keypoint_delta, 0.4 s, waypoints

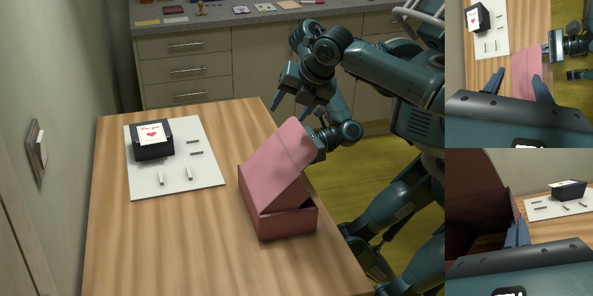R 108 661 1003, -97 13 -21, -22 -4 98, 2. L 127 484 911, -32 85 41, 92 38 -7, 58. Base. Camera 760, -2 54 84, 100 5 0

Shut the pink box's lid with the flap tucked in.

R500500500499499504501499495 L495503511506493518504499508 B500500500
